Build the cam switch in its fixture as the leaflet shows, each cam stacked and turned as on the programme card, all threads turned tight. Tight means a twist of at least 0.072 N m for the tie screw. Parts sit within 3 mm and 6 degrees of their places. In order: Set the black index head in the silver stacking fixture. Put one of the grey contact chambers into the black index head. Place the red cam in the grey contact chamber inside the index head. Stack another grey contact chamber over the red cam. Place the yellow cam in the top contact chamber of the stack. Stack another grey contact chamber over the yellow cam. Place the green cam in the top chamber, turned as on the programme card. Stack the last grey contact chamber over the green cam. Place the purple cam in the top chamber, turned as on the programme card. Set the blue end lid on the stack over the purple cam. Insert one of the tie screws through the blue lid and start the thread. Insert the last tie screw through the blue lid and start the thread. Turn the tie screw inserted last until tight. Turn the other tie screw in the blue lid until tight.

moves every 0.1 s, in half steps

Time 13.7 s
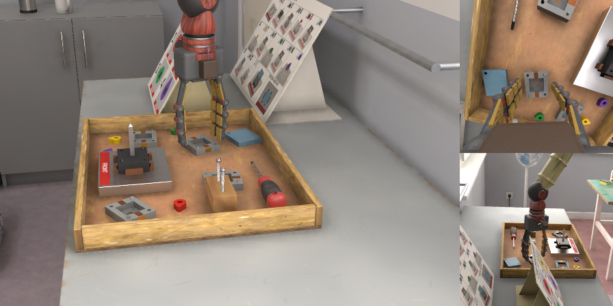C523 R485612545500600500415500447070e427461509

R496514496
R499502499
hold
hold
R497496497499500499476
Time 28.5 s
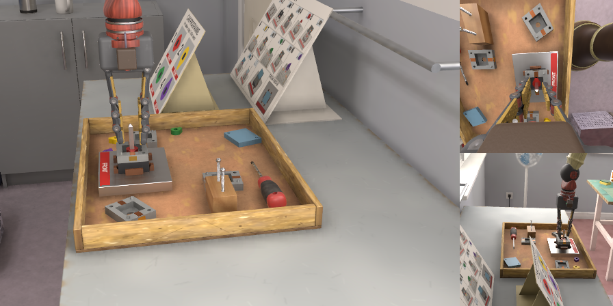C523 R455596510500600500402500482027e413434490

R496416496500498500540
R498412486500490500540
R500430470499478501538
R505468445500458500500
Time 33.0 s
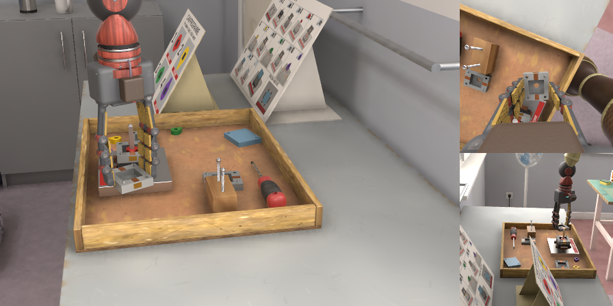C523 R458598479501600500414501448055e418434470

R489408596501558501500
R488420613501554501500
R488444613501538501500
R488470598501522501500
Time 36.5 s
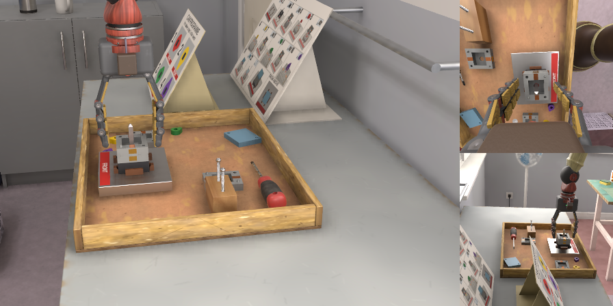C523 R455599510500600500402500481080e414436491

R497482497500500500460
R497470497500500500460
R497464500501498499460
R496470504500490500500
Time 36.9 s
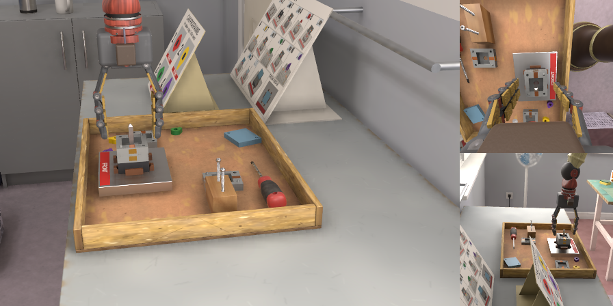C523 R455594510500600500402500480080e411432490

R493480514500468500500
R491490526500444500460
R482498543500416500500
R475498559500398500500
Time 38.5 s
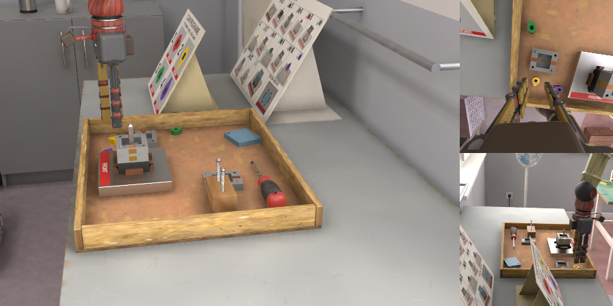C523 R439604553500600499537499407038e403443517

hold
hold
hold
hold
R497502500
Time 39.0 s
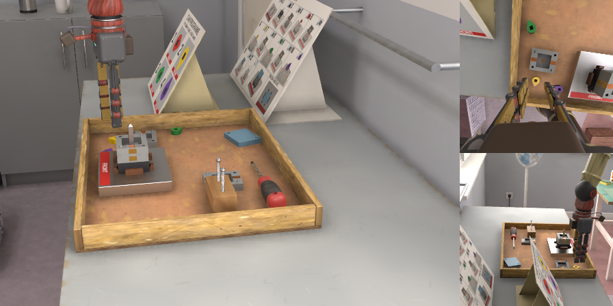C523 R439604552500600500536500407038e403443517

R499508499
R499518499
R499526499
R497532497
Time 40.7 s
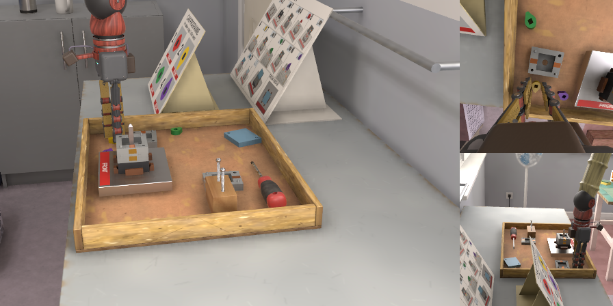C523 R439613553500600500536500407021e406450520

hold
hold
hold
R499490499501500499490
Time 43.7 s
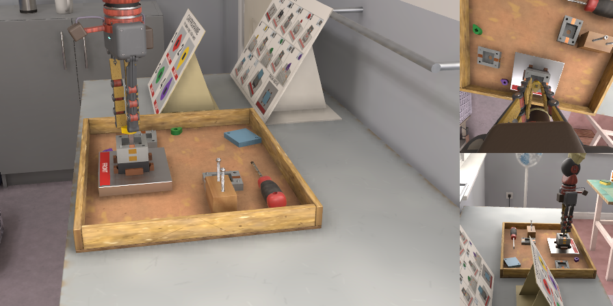C523 R455592510500600500544500410020e409430489

R499530499
R497522497
R497514497
hold
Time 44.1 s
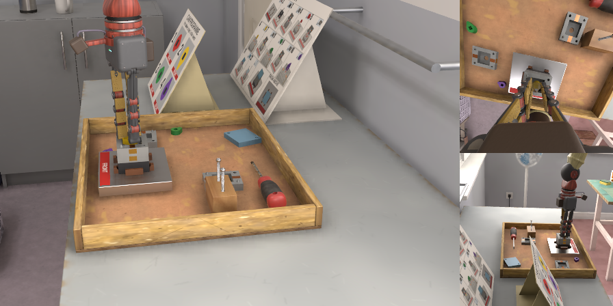C523 R455597510500600500544500410020e412434490

hold
hold
R497498500500500500510
R499498499500500500507
hold
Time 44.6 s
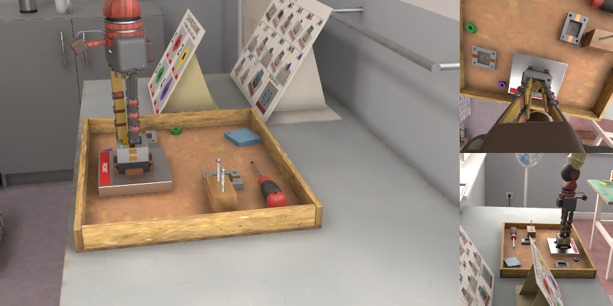C523 R455597510500600500544500410020e412434490

hold
hold
hold
hold
hold
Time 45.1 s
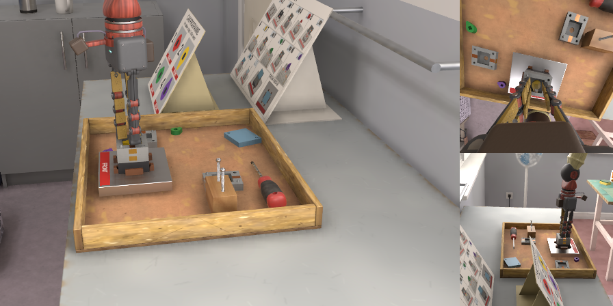C523 R455597510500600500544500410027e412434490

R496482498500500500540
R497464500500500500540
R499440501500500500540
R497430505500502500540
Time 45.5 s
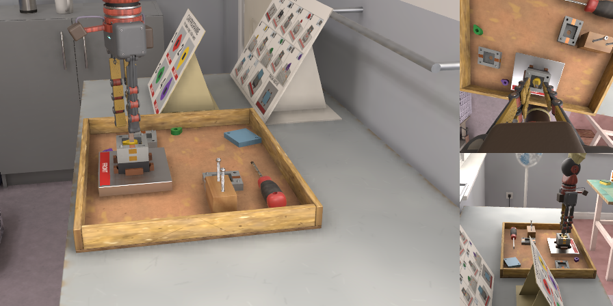C523 R455589510500600500544500410033e409429489

R499442523500510500540
R497466545500518500540
R497494575500526500537
R498510598501532501500
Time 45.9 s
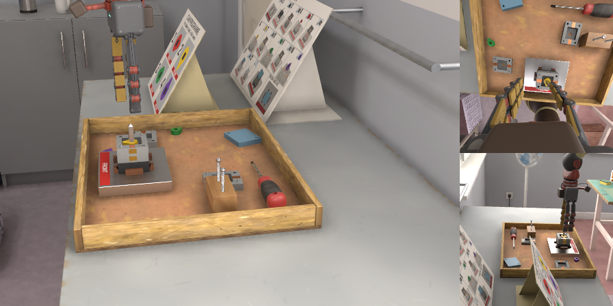C523 R454584522501600500530500405067e404426492

R499534616501530501500
R496556619500526500500
R493576607500516500500
R495578588
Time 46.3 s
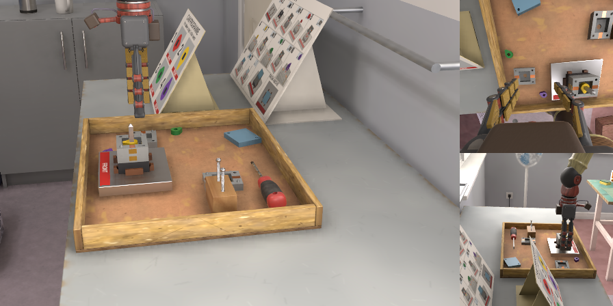C523 R454596545500600498515498401082e407438508

R496560559504502499500
R496536535
R499514514
hold
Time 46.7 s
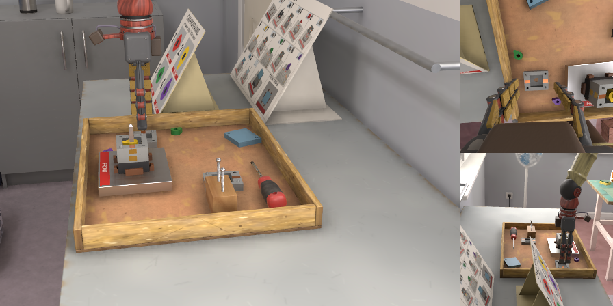C523 R454604552500600500514500401082e409446515

hold
hold
hold
R499502499
R499508499
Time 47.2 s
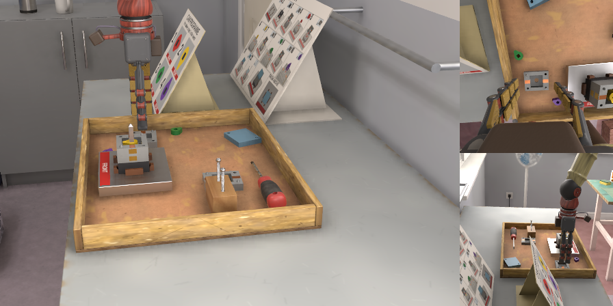C523 R454604552500600500515500401082e410447515

R497518497
R499526499
R497532497
R499532499
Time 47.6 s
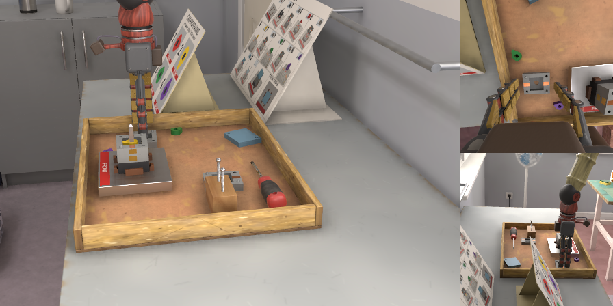C523 R454610552500600500515500401082e411451516

R497524497
R497512497
R499502499
hold
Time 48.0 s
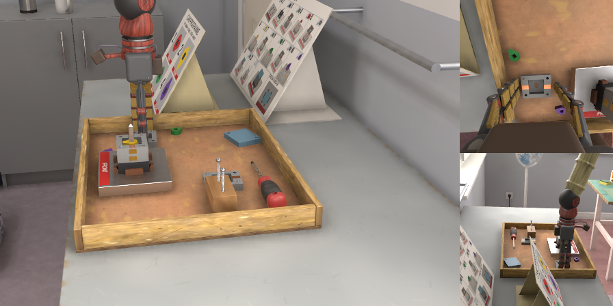C523 R454614552500600500515500401082e412454517

hold
hold
R499496499500500500476
hold
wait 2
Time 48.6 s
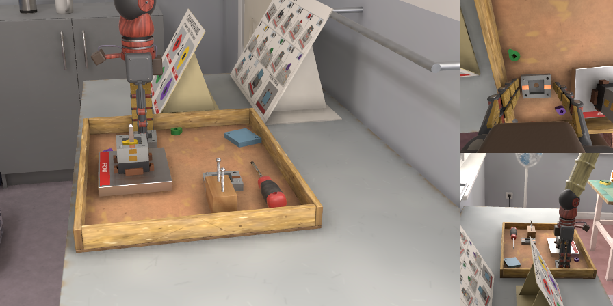C523 R454614552500600500515500401078e413454517

hold
hold
hold
hold
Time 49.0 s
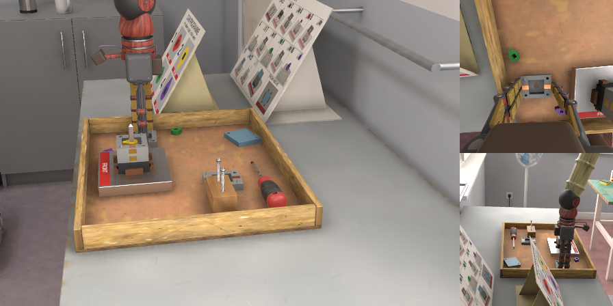C523 R454614552500600500515500401067e413454517

hold
hold
R499488499
R497472497
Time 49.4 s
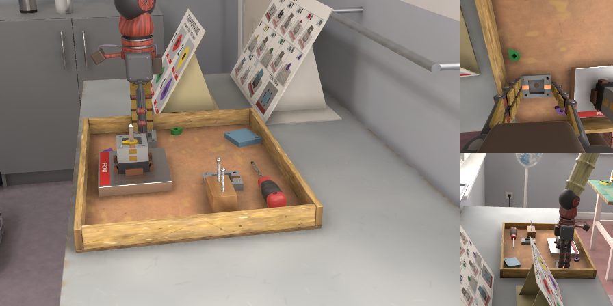C523 R454613552500600500515500401067e412454517

R499446487500498500500
R499420469
R499402442
R499396415499498501500
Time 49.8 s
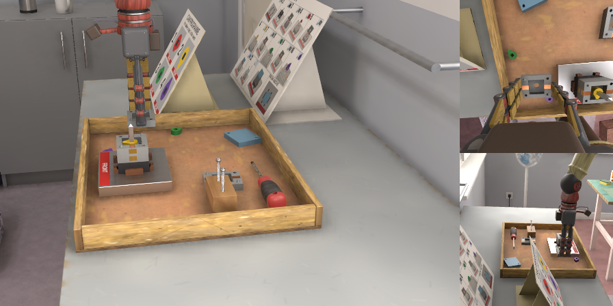C523 R454597545501600501516501401067e409442510

R501406392499496501500
R502424375
R501452374499498501500
R501478390499498501500
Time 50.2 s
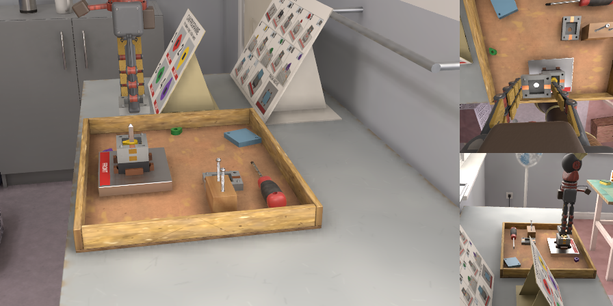C523 R455584521500600502518501402067e405427494

R499498415
R501508443497498500500
R498508467497498500500
hold
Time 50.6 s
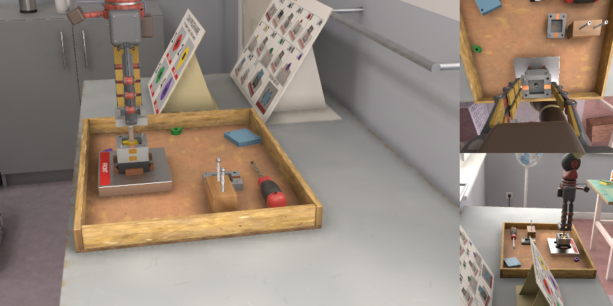C523 R455586511500600500519500402067e406426487

hold
hold
hold
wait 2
R497500497
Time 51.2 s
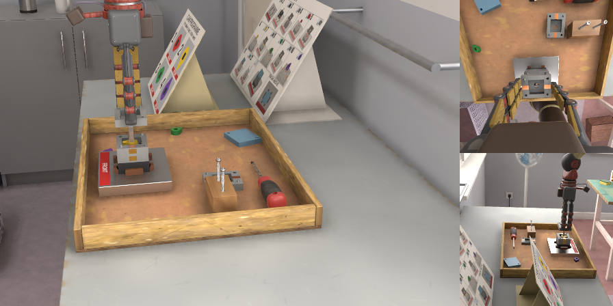C523 R455586510500600500519500402067e406426487

R497506497
R497516497
R499524499
R497530497
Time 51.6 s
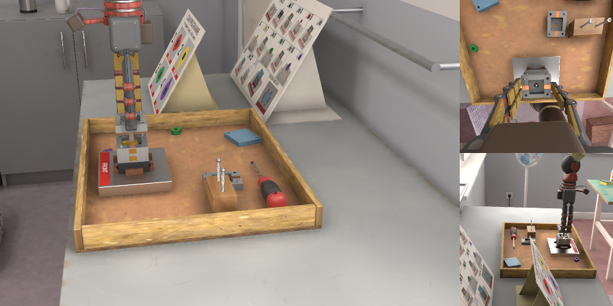C523 R455589510500600500519500402067e408429488

R497530497
R497526497
R499518499
R497510497
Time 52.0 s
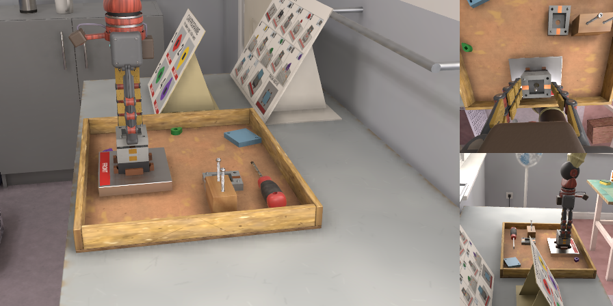C523 R455595510500600500519500402067e411433490

R499502499
hold
hold
R497498497500500500525
hold
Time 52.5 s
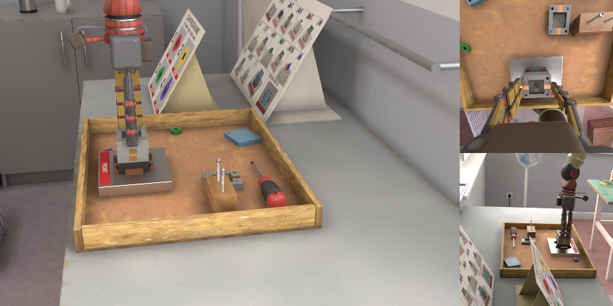C523 R455596510500600500519500402067e411433490

hold
hold
hold
hold
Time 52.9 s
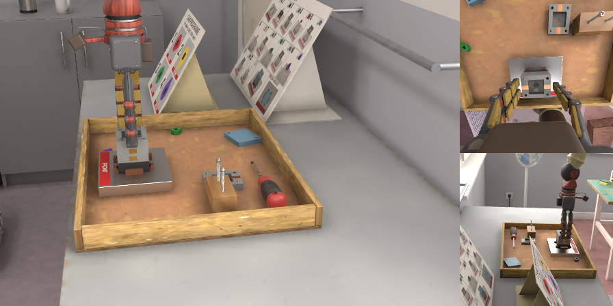C523 R455596510500600500519500402081e411433490

hold
hold
hold
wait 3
R499482499500500500460
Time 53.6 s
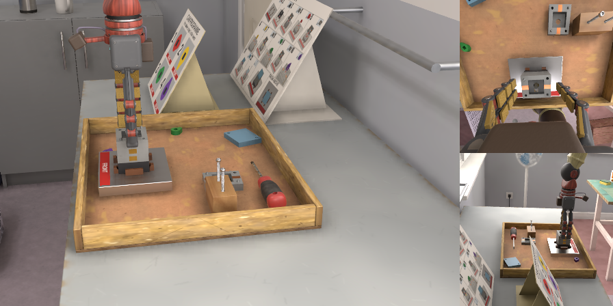C523 R455596510500600500519500402092e411433490

R499464499500500500460
R499446501500498500460
R498442504500490500500
R504456520500466500460
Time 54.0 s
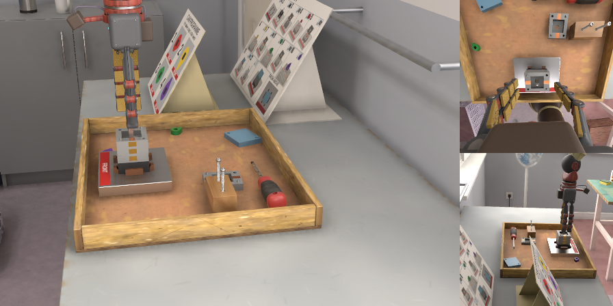C523 R455586511501600500524500403080e407427488

R509478537500438500460
R517494562500410500467
R522500579500392500500
R527508594500386500500
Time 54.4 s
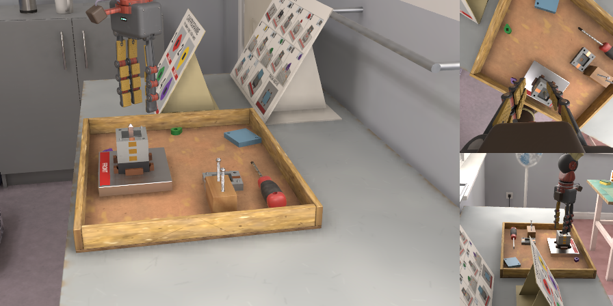C523 R459585525500600500578500438044e407429494

R528516598500384500500
R528530601501384501500
R528540601503386500500
R528546601503400500500
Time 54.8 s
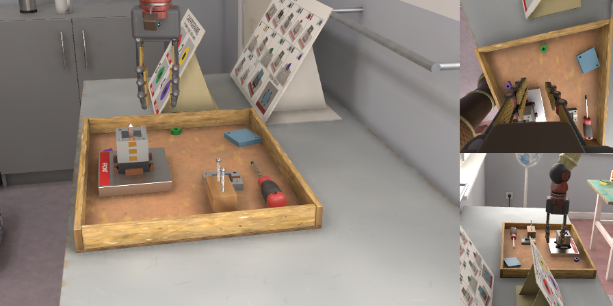C523 R465592546499600499599501513043e411440506

R527546599503418497500
R523544586503448497500
R518540572503476497500
R513528548
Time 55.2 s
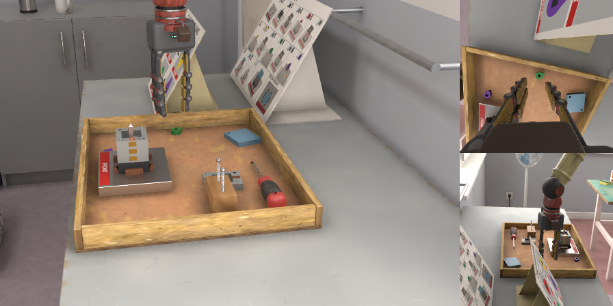C523 R470602564500600499590501544043e415453517

R507518529501500499500
R504506510
hold
hold
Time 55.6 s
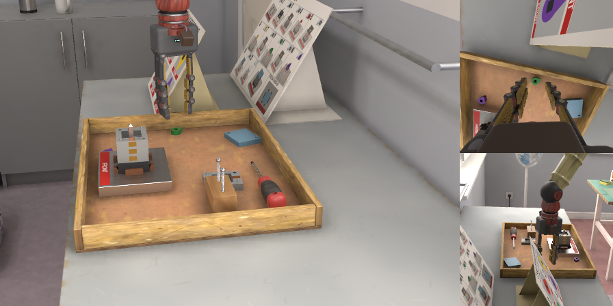C523 R471604566500600499590500544043e416457520

hold
hold
R499500499
R499506499
R497518497
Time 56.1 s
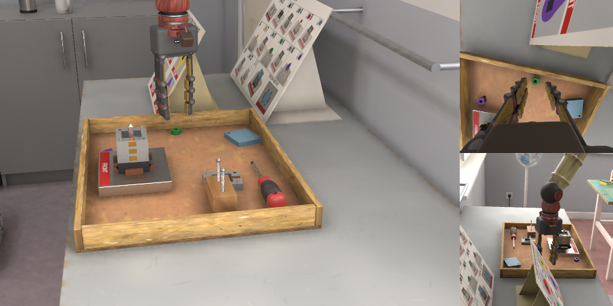C523 R471605566500600500590500544043e416458520

R497526497
R497530497
R499528499
R497522497
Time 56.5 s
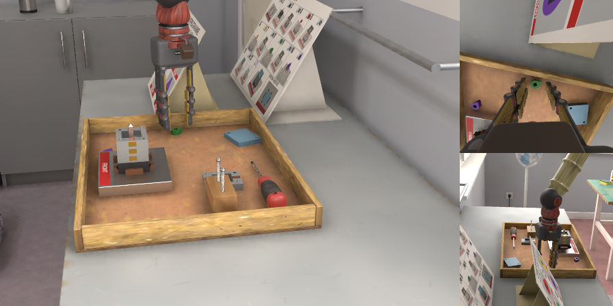C523 R471611566500600499590500544043e417463521

R497512497
hold
hold
hold
